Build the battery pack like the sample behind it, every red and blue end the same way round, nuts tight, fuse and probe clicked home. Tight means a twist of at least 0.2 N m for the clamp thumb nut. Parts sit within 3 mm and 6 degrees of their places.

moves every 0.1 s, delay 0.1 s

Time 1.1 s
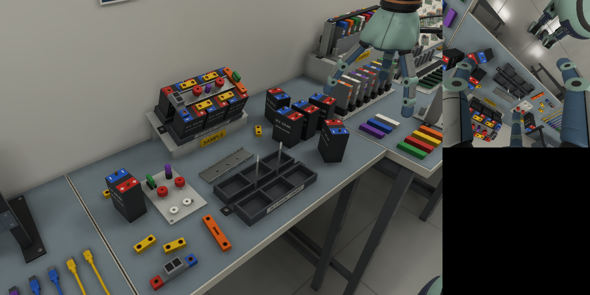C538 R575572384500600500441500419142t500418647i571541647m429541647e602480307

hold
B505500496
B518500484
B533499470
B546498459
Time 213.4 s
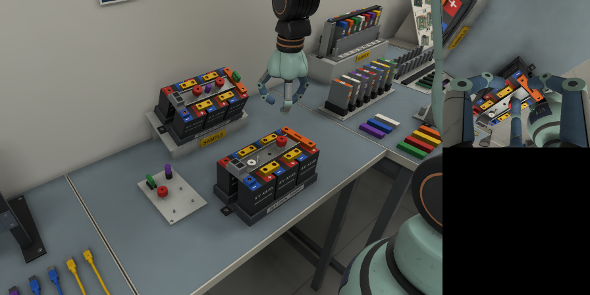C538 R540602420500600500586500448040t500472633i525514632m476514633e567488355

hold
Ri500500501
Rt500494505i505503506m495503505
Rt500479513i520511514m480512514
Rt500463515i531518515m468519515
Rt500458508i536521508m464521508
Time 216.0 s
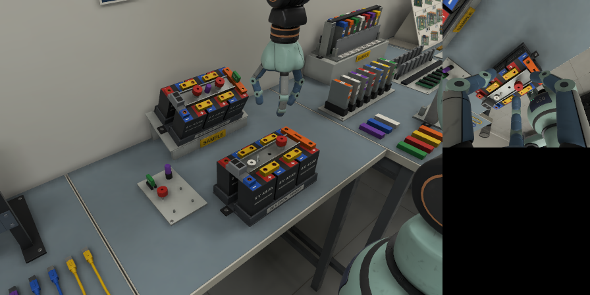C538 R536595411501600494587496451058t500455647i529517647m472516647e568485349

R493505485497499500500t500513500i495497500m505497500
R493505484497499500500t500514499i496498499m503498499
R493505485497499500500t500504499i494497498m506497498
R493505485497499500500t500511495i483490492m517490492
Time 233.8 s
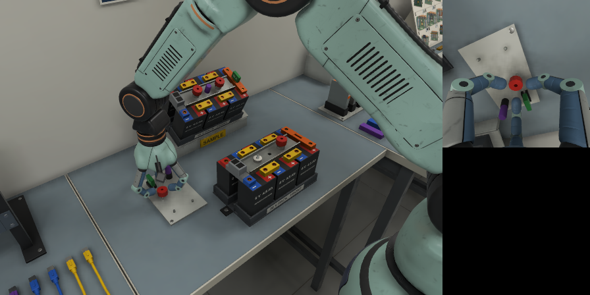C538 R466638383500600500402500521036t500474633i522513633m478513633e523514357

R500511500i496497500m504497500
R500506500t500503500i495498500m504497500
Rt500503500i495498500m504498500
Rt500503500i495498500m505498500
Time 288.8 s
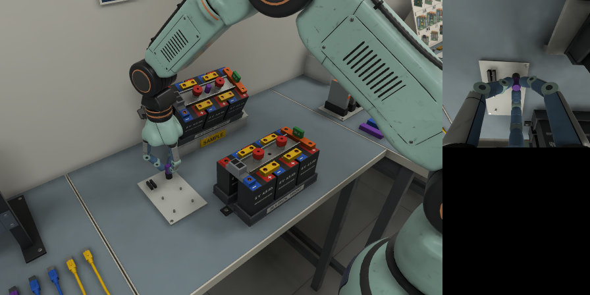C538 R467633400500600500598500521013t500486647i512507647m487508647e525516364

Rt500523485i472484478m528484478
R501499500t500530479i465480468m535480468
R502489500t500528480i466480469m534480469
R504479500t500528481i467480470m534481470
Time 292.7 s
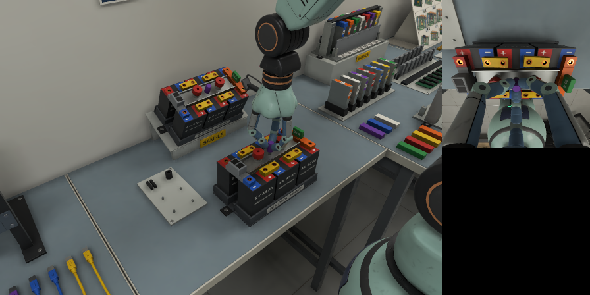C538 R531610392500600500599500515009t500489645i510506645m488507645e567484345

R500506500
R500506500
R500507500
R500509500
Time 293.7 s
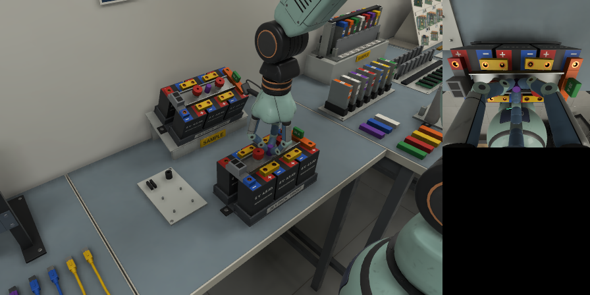C538 R530613392500600500599500515008t500489645i510506645m488507645e566485347

R500498500t500508497i490494495m510494495
R500498500t500499500i501500500m500501500
Rt500499499i501501499m499501499
hold
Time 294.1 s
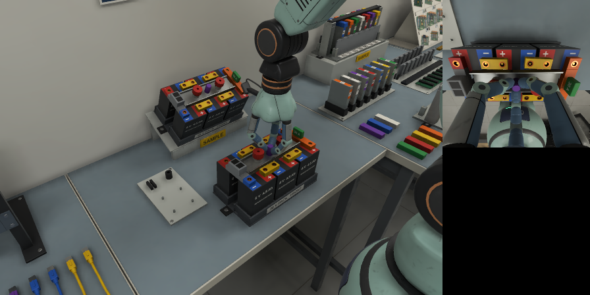C538 R530612392500600500599500515011t500487646i511507646m487507646e566485346

Ri499500499m501500499
R500498500
R500491500
R501482500
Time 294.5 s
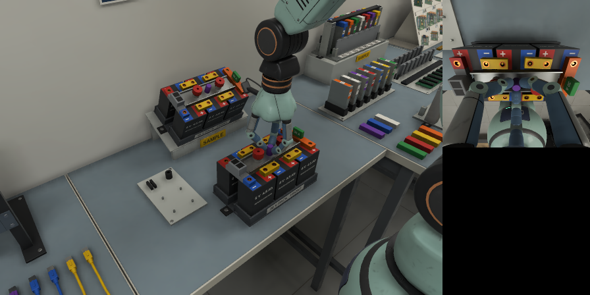C538 R530611392500600500599500515014t500486645i512508645m486509645e566485346

R503473498
R505467495t500492501i507504501m494503501
R507465491t500479502i519510501m483509501
R510465489t500478502i520511501m482510501
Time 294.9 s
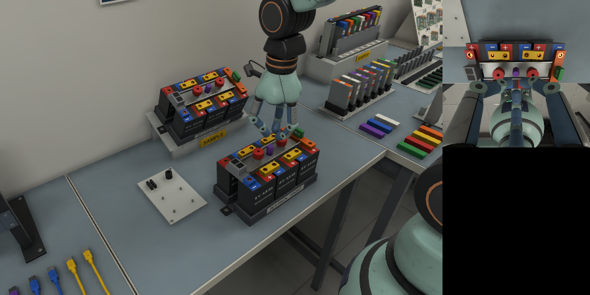C538 R532599391500600500599500515020t500482645i514509646m484509646e572482339

R511468487t500484501m486508501
R512472486
R510478489499500499500m497502500
R507485492
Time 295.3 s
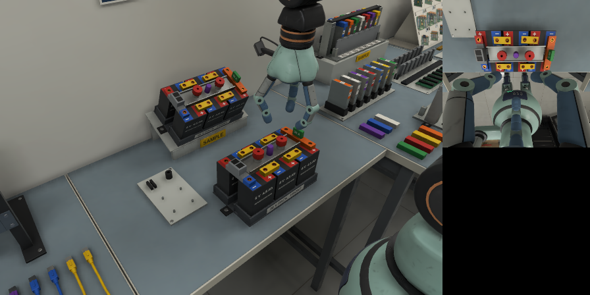C538 R536586385500600500599500515058t500463647i532519646m468518647e581479327

R503493496i501500500
hold
hold
hold
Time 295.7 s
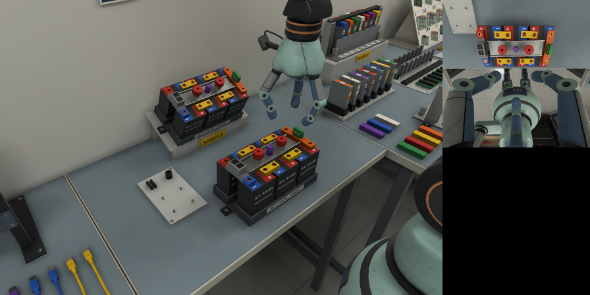C538 R537583383501600499599499515060t500462647i533519646m467519646e584479323

hold
hold
hold
hold
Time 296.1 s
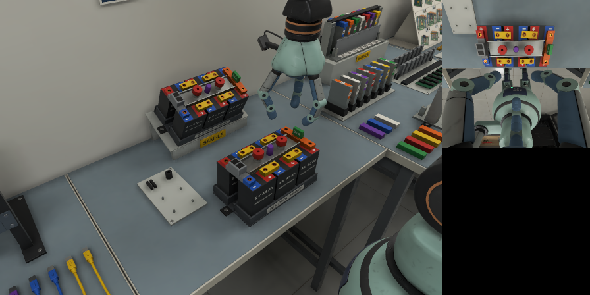C538 R537583383501600499599499515060t500462647i533519646m467519646e584479323

hold
hold
hold
hold
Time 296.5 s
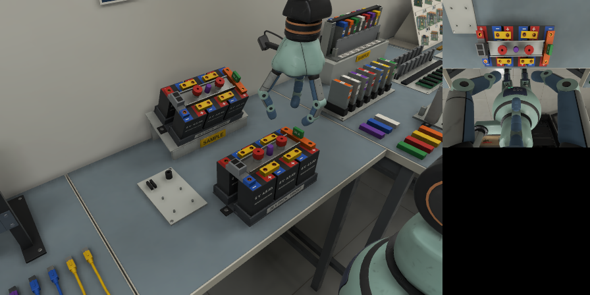C538 R537583384501600499599499515060t500462647i533519646m467519646e584479323

done
